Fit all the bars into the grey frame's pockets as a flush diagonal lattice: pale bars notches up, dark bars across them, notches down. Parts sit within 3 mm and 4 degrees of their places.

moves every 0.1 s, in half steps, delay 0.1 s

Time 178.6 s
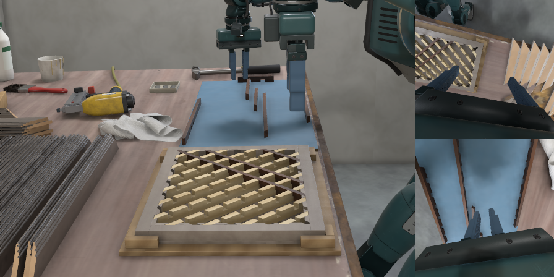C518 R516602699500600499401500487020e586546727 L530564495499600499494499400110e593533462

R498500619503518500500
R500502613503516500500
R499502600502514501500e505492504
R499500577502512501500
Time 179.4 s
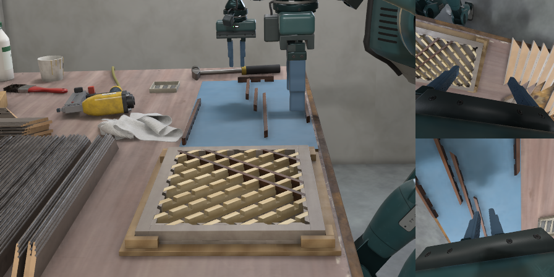C518 R516602737500600499400500505020e590545728 L530564495499600499494499400110e593533462

hold
R500500500 B500499500
B500495500
B500487500
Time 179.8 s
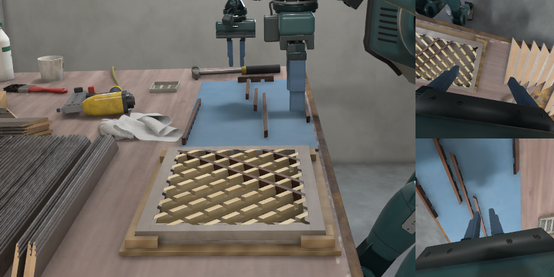C518 R515602737500600499400500506020e590545728 L530565495499600499494499400110e593533462

B500479500
B500474500
B499471500
B499472500
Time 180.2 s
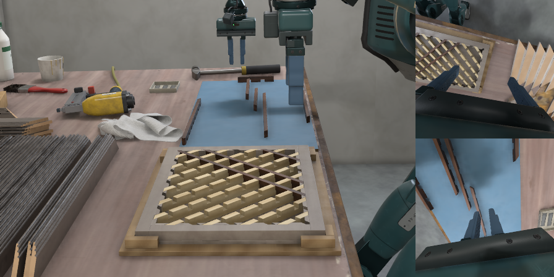C518 R516602748500600499400500506020e591545739 L530564506499600499494499400110e594533473

B500476500
B500483500
B500492500
hold
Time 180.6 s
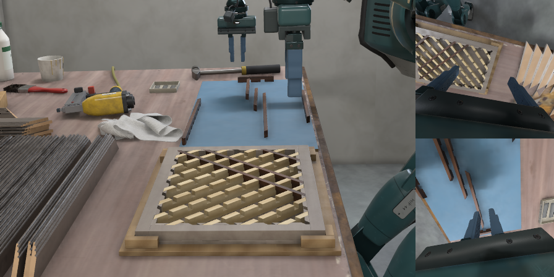C518 R517602756500600499400500506020e592545747 L531564514499600499494499400110e595533481

hold
hold
hold
hold
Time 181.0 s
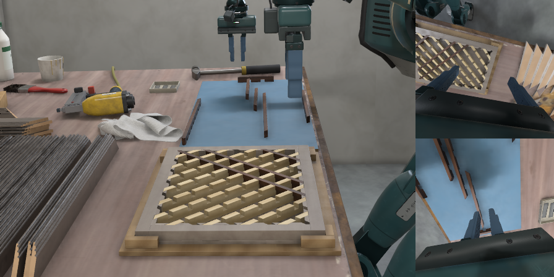C518 R517602756500600499400500506020e592545747 L531564514499600499494499400110e595533481

hold
R500510500
R502520501
R503528502
R502532501
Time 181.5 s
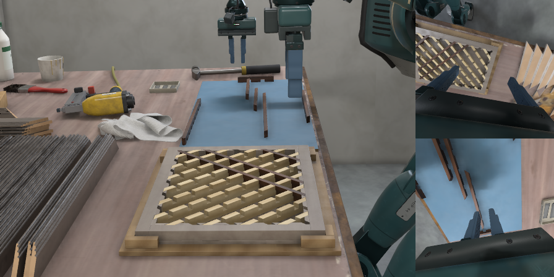C518 R517604756500600499400500506020e592545747 L531564514499600499494499400110e595533481

R502530501
R500524500
R500518500
R498514499
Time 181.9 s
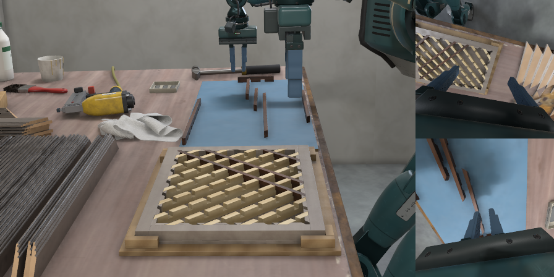C518 R517610756500600499400500506020e592546747 L531564514499600499494499400110e595533481

R500510500
R500506500
hold
hold
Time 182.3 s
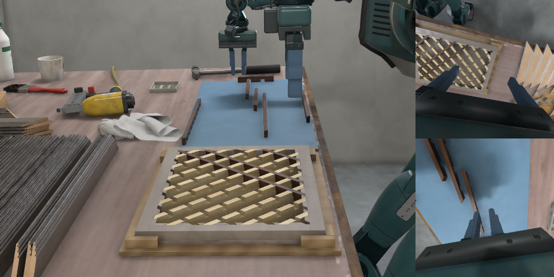C518 R517613756500600499400500506020e591547747 L531564514499600499494499400110e595533481

hold
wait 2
R520508497500502500500
R538516496
R536526499
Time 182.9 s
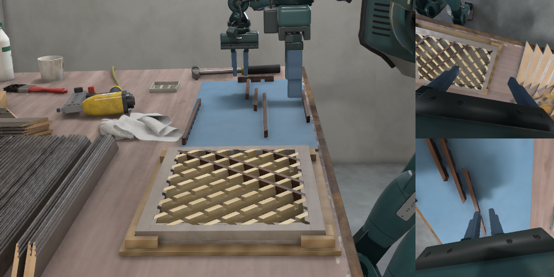C518 R520614756500600499400500507020e593547747 L531565514499600499494499400110e595533481

R521536499
R508540499
R503540500
R500528500
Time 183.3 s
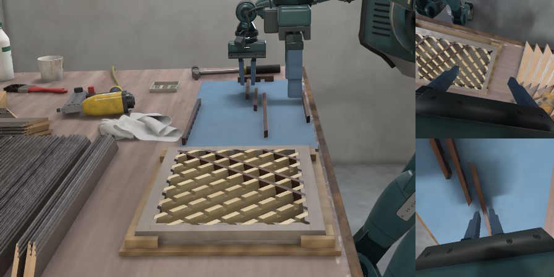C518 R524621755500600499400500507020e597547748 L531564514499600499494499400110e595533481

R500518500
R500508500
R500504500
hold
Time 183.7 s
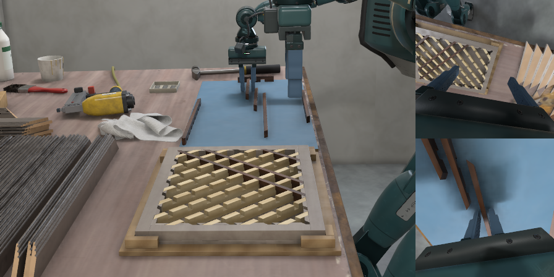C518 R524625755500600499400500507020e596549748 L531564514499600499494499400110e595533481

R500500500501500498480
hold
hold
hold
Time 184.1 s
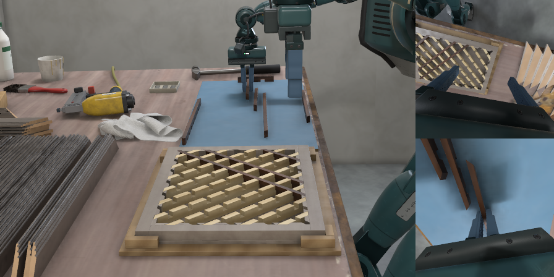C518 R524625755501600500400501507008e596549748 L531564514499600499494499400110e595533481

hold
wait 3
R500482500
R501460496500502500500
R500434477500510500500
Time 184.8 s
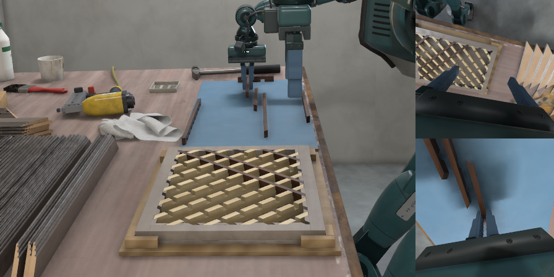C518 R524622755500600500400500507008e596548748 L531564514499600499494499400110e595533481

R501420453498520499500
R502436418498532499500
R501464390498542496500
R502486376498548496500
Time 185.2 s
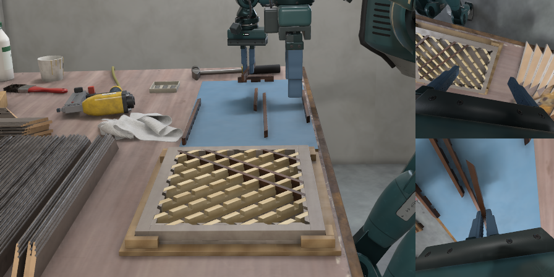C518 R524608742501600499403501526008e599546748 L531564514499600499494499400110e595533481

R500496372498550496500e468498496
R502500371497552498500
R500500372497552498500
R501502373495550496500
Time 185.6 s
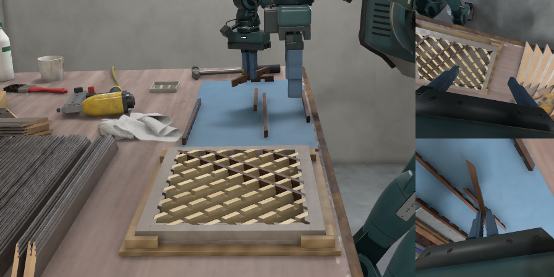C518 R525607714503600498420504560008e593546747 L531564514499600499494499400110e595533481

R500502372494550498500
R500500372496552499500
R500500372496552499500e430504470
R500500372496550499500
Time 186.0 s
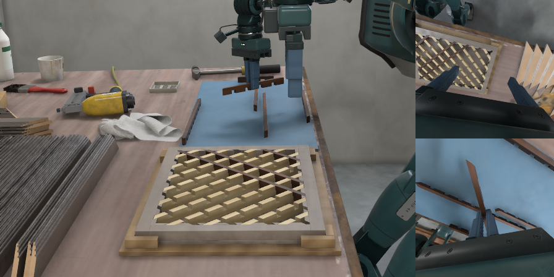C518 R525607686503600494448507585008e580548743 L531564514499600499494499400110e595533481

R500498372496550499500
R501500373494552498500
R501500373493552500500
R500500372494552501500
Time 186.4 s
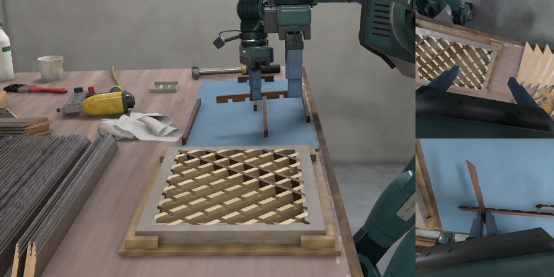C518 R526607659502599490483510598008e562550732 L531564514499600499494499400110e595533481

R498500373494552501500
R498500373494552501500
R498498373496550502500e436504399
R498498373496550502500
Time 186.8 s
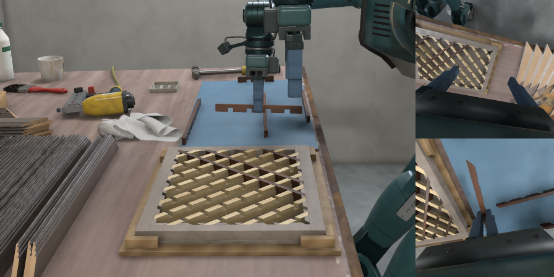C518 R526607631497599487521513597008e546553714 L531564514499600499494499400110e595533481

R498498373496552502500
R500500374493552502500
R499502376495550504500
R499506389496544502500
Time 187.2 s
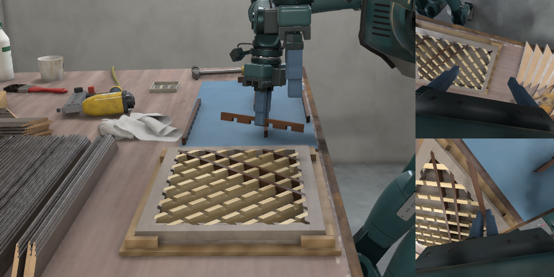C518 R526607603491599487555516582008e536555688 L531564514499600499494499400110e595533481

R499512406496538502500
R499516439496526502500
R499518469499514502500
R498520489499506502500
